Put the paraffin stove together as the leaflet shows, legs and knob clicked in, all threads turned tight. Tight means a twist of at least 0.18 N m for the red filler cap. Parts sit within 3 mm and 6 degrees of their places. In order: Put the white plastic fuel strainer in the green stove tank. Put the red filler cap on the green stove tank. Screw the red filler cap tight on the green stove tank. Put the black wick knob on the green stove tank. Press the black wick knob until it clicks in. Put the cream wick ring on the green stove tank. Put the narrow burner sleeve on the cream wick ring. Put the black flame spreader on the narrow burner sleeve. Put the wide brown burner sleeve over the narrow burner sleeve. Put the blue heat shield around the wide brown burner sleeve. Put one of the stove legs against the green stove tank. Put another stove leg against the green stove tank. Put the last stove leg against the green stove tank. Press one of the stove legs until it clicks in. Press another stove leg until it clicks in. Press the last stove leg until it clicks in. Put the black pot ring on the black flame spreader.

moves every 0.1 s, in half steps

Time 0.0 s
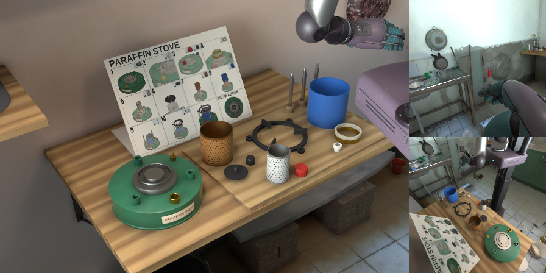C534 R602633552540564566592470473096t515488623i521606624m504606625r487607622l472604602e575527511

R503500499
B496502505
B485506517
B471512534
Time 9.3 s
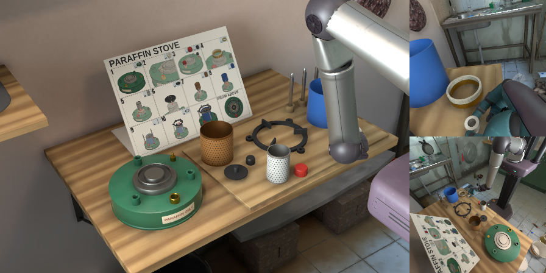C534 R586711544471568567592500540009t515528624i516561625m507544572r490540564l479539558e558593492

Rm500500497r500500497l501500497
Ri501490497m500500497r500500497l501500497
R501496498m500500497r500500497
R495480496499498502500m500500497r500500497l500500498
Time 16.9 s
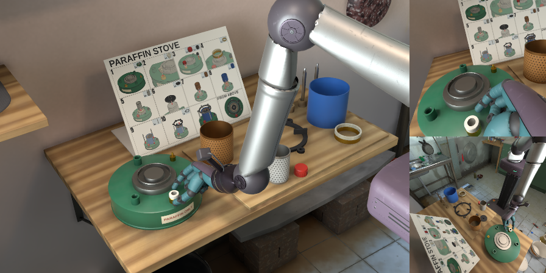C534 R474698482427568495491497600027t515518624i515576626m506544573r490541563l479539558e535580452

R530468504500502500500r500500502
R551452511500506500500r500500502
R570442519499510497500r500500502
R594446529499514496500
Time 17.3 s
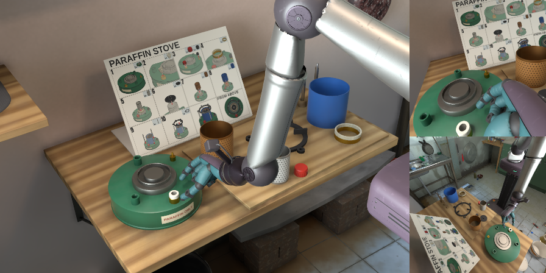C534 R480692483427569497493497600036t515512624i515582626m506544574r490540565l479539559e539574453

R611456535498516493500
R624470539498516493500
R631478543498518493500e536466525
R633486544499518496500e531474527
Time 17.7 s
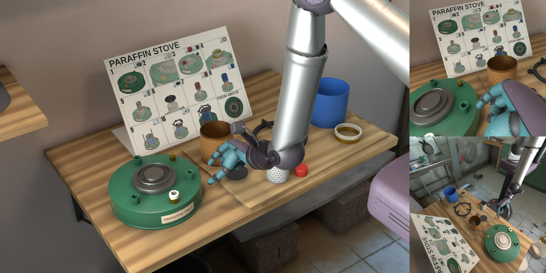C534 R498686490430571503502498600037t515512624i515582626m506544574r490540566l479539559e545565456

R633490544499518496500e530480531
R633492544497518495500e532484536
R633492544498518493500
R633492544498518493500
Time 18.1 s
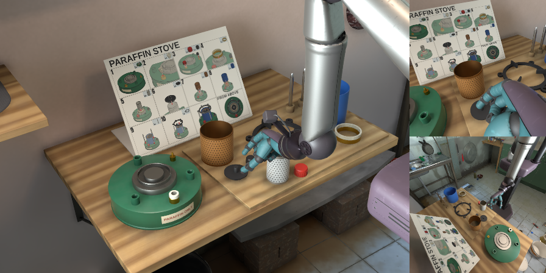C534 R519685497433573509512499599037t515512624i515582626m506544574r490540566l479539559e550562461

R633492544498518493500
R633492544497518495500
R633494544497518495500
R633496544497518495500e542498552
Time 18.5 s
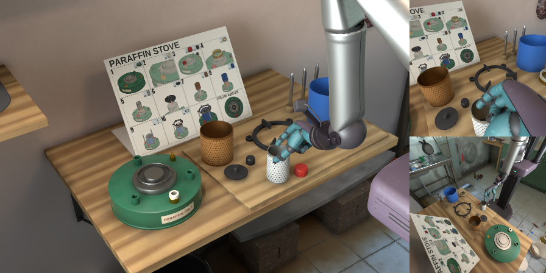C534 R539684505436576515521499598037t515512624i515582626m506544574r490540566l479539559e557561469

R631500543498518493500
R625512541498518493500
R615524536497516495500
R589540531497514497500
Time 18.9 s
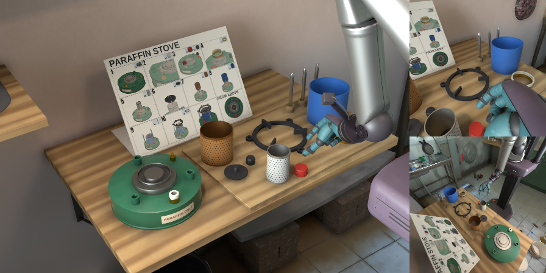C534 R559685512441578519531500595037t515512624i515582626m506544574r490540566l479539559e563563478

R561550525497510497500
R530552518499508497500
R510544514
R499530508
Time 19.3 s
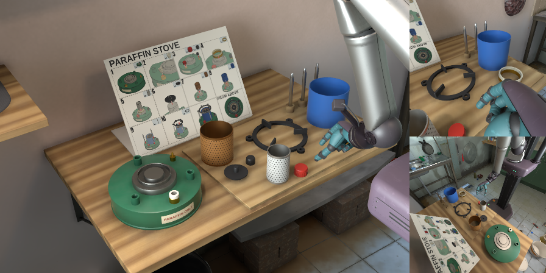C534 R566693516443579521535500594037t515512624i515582626m506544574r490540566l479539559e564571486

R499516504
hold
hold
hold
hold
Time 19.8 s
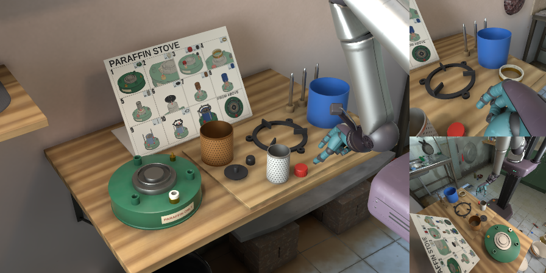C534 R566695516443579522536500593037t515512624i515582626m506544574r490540566l479539559e563573487

hold
hold
R501500498
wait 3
R493512502t500503500i500496500e488512498
R485526506t500505500i500495500e482526503
R476540509t500503500i500497500e475538504
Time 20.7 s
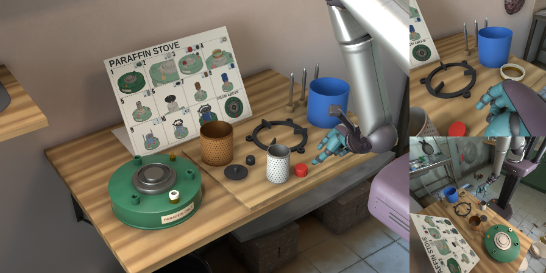C534 R565697516443579522536500593033t515514624i515579626m506544574r490540566l479539559e561575486

R472548510t500507500i500494500e475544506
R472548510t500499500i500501500e479544508
R476544509t500498500e481540506
R478540510t500497500i500503500e484538505
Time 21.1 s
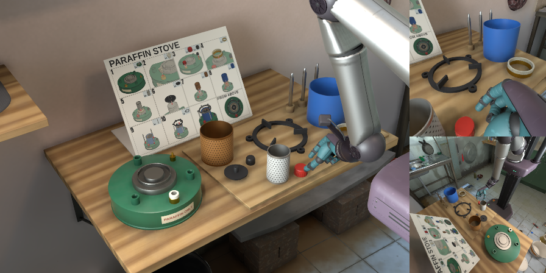C534 R561704518443579522536500593029t515517624i515577626m506544574r490540566l479539559e558582488

R479538508t500505500i500495500e484536503
R481534506t500505500i500495500e485532501
R485528506t500505500i500495500
R492518504t500504500i500495500
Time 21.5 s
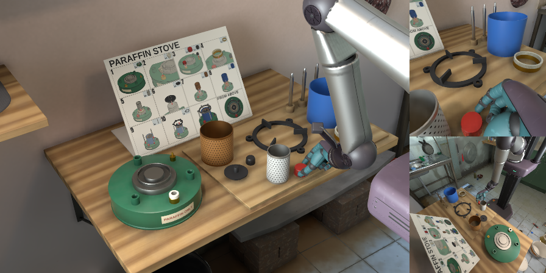C534 R557710519443579522536500593024t515520624i515574626m506544574r490540566l479539559e556587488

Ri500494500
Rt500504500i500494500
Rt500499500i500498500
Rt500506499i500493498m500500499r500500499
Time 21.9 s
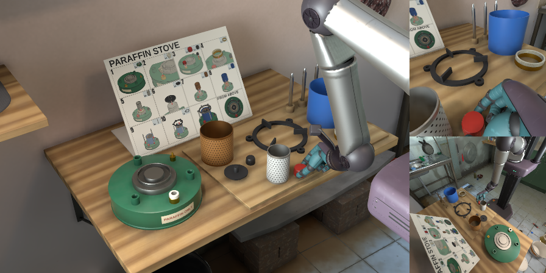C534 R556711520443579522536500593021t515521624i515570626m506544574r490540566l479539559e555588488

Rt501513497i501487496m500500497r500500497l501500498
Rt501518496i502484496
Rm500500497r500500497l501500497
Rt501518496i502485496m500500497r500500497
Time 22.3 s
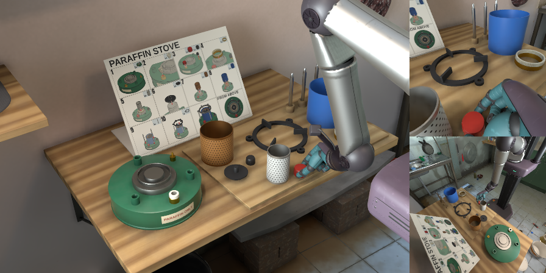C534 R556711520443579522536500593018t515523624i516568625m506544571r490540563l479539557e555589488

Ri502484496m500500497l501500498
R503496497m500500497r500500497l500500498
R508484490500498500500
R512470477500496500500i502484495m500500497r500501497l500501498
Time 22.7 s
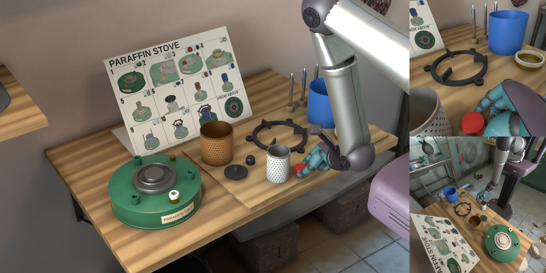C534 R556711519443579522535500594018t515523624i516568625m506544567r490540559l479539554e555588488

R517460449500494500500
R511456422500490500500m500500497r500501498l500501498
R481454403500488500500
R447454398500486500500e460460436
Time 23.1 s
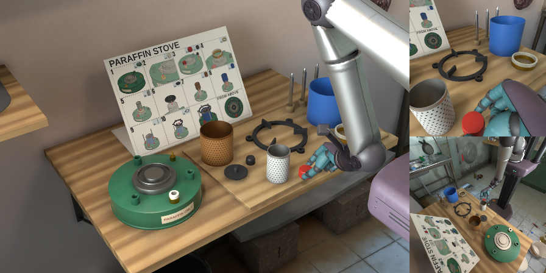C534 R556703507442579519530500595018t515523624i516568625m506544563r490541557l478540552e554583485

R414456402500484500500m500501499r500501499l500501499
R399458405500484500500
R391458409500484500500
R388458412500486500500
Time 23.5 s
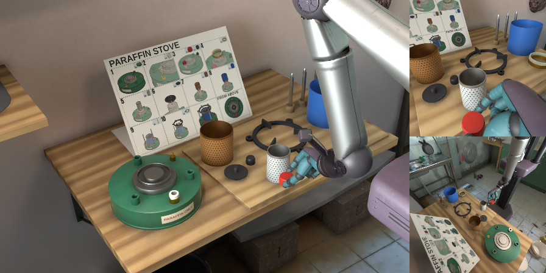C534 R543698494441580514523500597019t515523624i516568625m506545563r490542556l478541551e548575472

R386458412499486502500
R385458414499486502500e486442407
R383460415499484502500
R380462423500484500500
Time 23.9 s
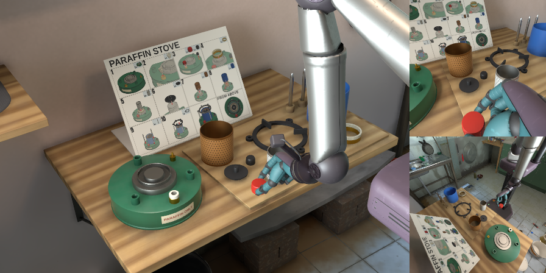C534 R522691479440579509515500599019t515523624i516568625m506545563r490542556l478541551e545566458

R373468439500484500500
R366476460498484499500
R360486490498484499500
R358494514500484500500
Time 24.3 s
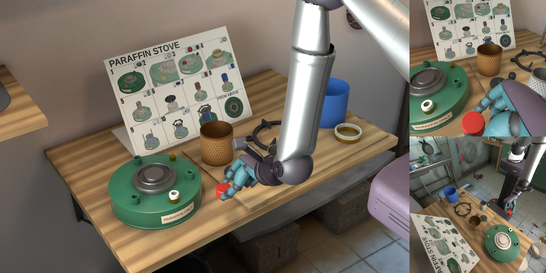C534 R500688473440580504506500600019t515523624i516568625m506545563r490542556l478541551e545562449

R365502533499484502500
R375506541499486502500
R394510541500488500500
R412512538500490500500
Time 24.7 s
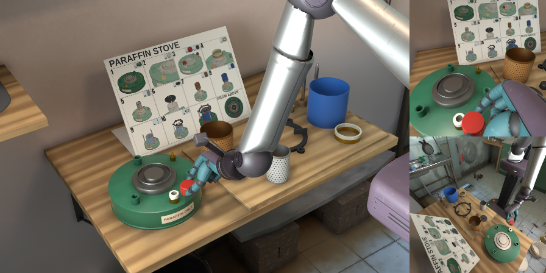C534 R480689479440580499499500600019t515523624i516568625m506545563r490542556l478541551e543566450

R438518528
R460522518
R480518508
hold
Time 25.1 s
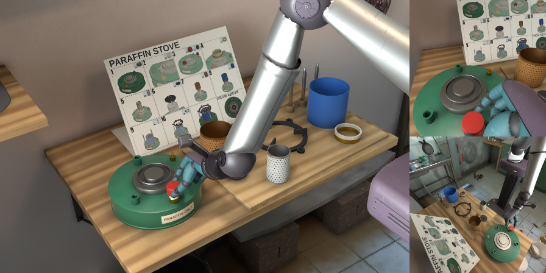C534 R473692482440580497497501600019t515523624i516568625m506545563r490542556l478541551e540571452

hold
hold
R502498501
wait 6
R504500501501500503500
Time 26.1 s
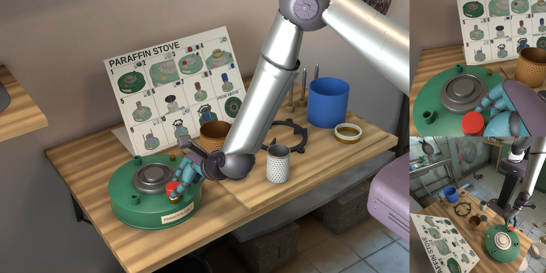C534 R473692482440580498497501600019t515523624i516568625m506545563r490542556l478541551e540571452

R502504501503500505500
R502508501504500508500
R503510499
R503512499
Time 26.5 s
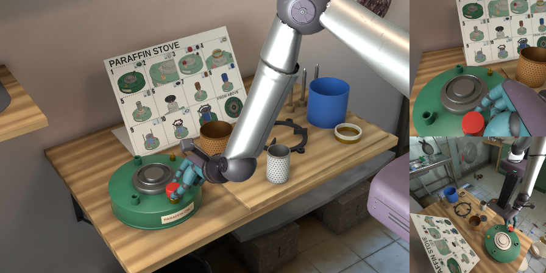C534 R473694482437578499497499600019t515523624i516568625m506545563r490542556l478541551e539573453

R503510499
R503510499
R503510499
R503510499
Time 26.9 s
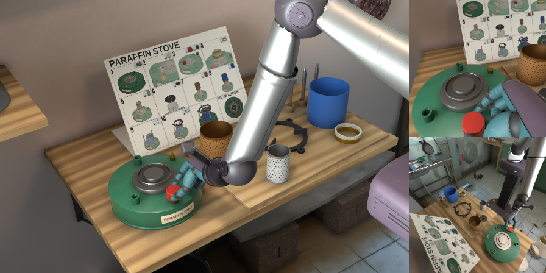C534 R473696482437578499497499600019t515523624i516568625m506545563r490542556l478541551e538575453

R504510501
R503498499
Rt499517495i502485496r500501499
hold
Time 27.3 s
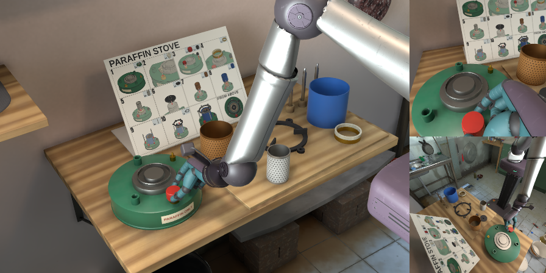C534 R473696482437577499497499600019t516523624i516568625m506545563r490543556l478541551e538576454

hold
hold
R504498501
hold
R504498499500510500500
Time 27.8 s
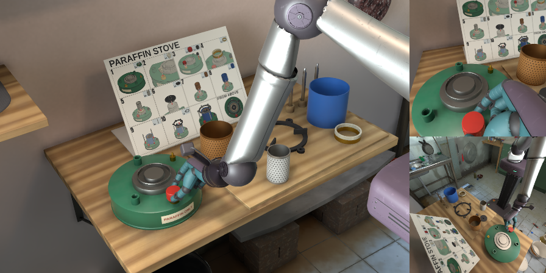C534 R473696482437578499497499600019t515523624i516568625m506545563r490543556l478541551e538575453

R503498497500524500500
R504498495500544500500
R503498492500564500500
R501498492500582500500
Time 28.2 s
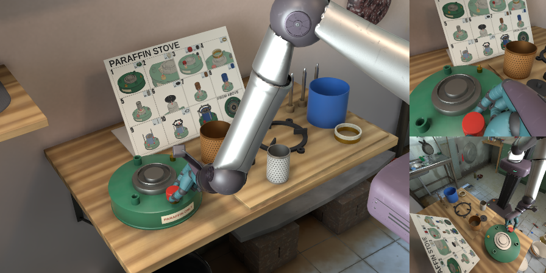C534 R473696482438577514521499598019t514522624i516567625m506545563r490543556l478541551e536577448

R499498489500594500500
R499500489500600500500t503518496
R497500489500600500500
R499500489499586497500
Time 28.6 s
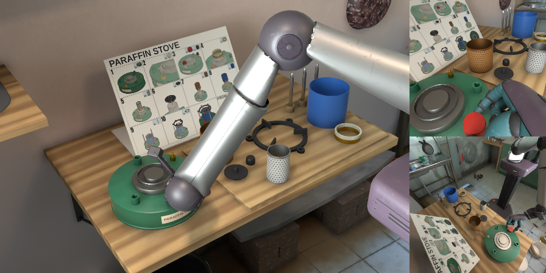C534 R472696481450577540562499578019t513522624i516567625m506545563r490543556l478541551e531585444

R501500492499564497500
R500500494498546499500
R501498496500534500500
R501498496500530500500
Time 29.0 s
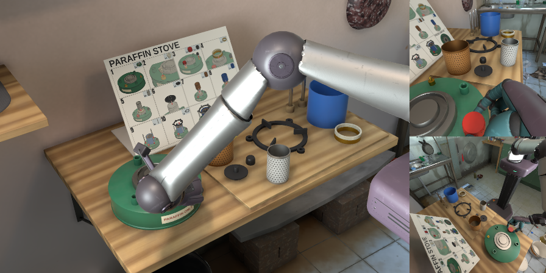C534 R473696481467578553584499554019t515523624i516567625m506545563r490543556l478541551e528594444

R501498496500528500500
R501498498500530500500
R501498498500532500500
R501498498500526500500
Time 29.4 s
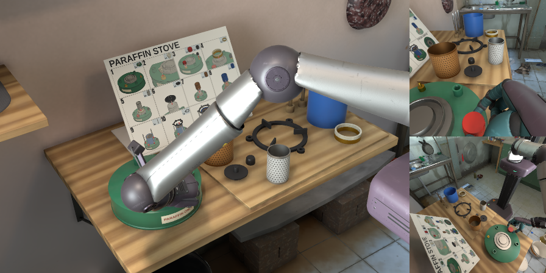C534 R472696481476578558592499539019t515523624i516568625m506545563r490543556l478541551e527600444

hold
R503498499502508501500
hold
hold
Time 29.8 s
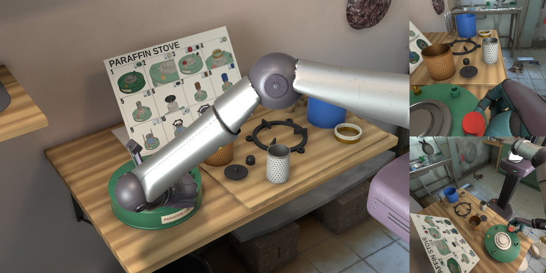C534 R472696481479577560594499535019t515523624i516568625m506545563r490543556l478541551e527603443

hold
Rt503516497i501487497
R503496499t501507499i500494499
Rt500499500i500501500
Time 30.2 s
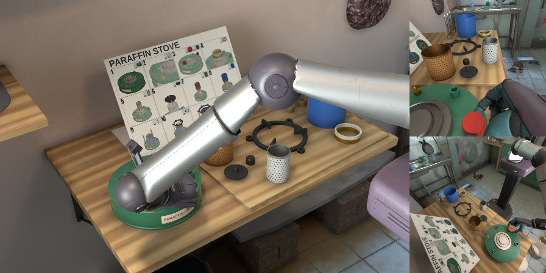C534 R472696481479577560594499534020t515522624i515568625m506545563r490543556l478541551e527604443

R503494499t500497500i501502500
R504486493t500496500i501504500
R507476485t500491500i500511500m500499504r500499502l500499502
R509464478t500494500m500498507r500498506l501498505
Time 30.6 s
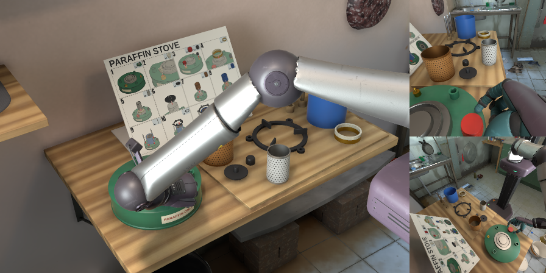C534 R473694479479577560594499534030t515515624i516577626m506544565r490542557l478541552e527602443

R511456472i499506500m500498507r500499504l500499504
R513458473m500500506r500497504
R512462477m500501504r500499505l500500502
R509474484m500501503
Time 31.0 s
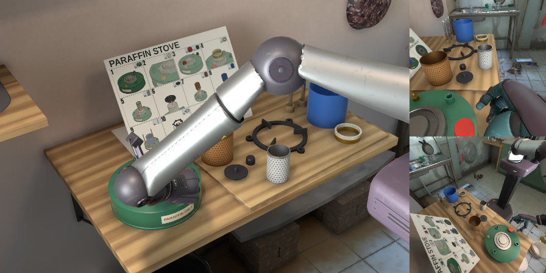C534 R474688476479577560594499535034t515513624i515580626m506543573r490540564l478540556e528596442

Rr500501503
Rm500500501l500500502
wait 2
Rt500499500i500502500m500500501l501500501
Rt500494501i502508501m499501512
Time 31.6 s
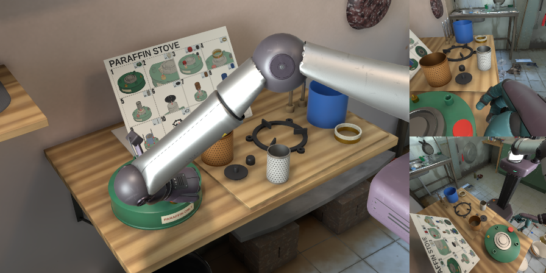C534 R475687475479577560594499534034t515513624i515580626m506544574r490540566l478540559e528594442

Rt500485501i505516501m499513534
Rt500479500i506518500m499544547
Rt501482498i506516497m501557535
Ri504509498m501547514
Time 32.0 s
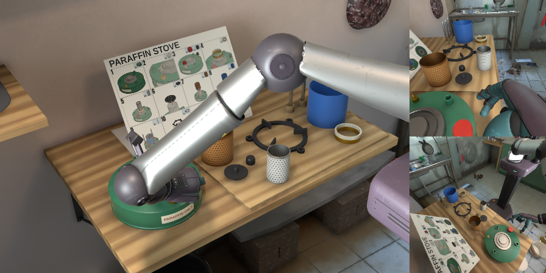C534 R475687475479577560594499534085t515492624i522601626m505583624r490540566l479540559e528594442

R503498499t500495499m501524501
hold
hold
R503478499
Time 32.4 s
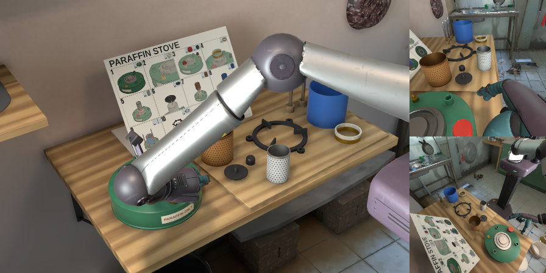C534 R475687475479577560594499534096t515488623i524606624m506606625r490540566l479540559e528594442

R503456499
R503430499
R504414499
R504408501
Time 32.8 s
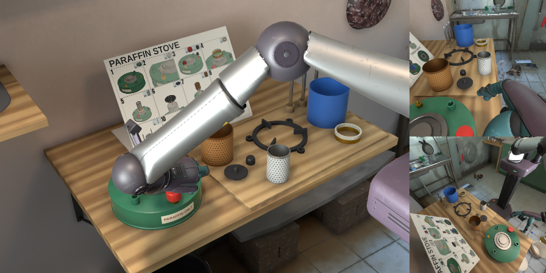C534 R474678475479577560594499535096t515487623i524606624m506607625r490540566l479540559e530588443

R504414501
R503428499
R503446499
R503466499
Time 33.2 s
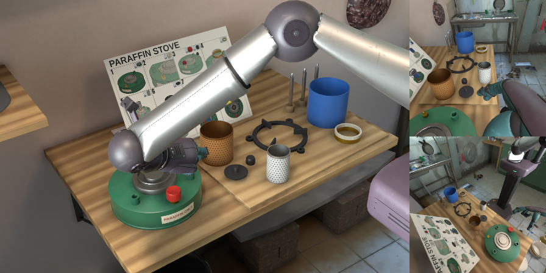C534 R474666475479577560594499535096t515487623i524606624m506607625r490540566l479540559e533580443

hold
hold
hold
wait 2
R503496505502498501500
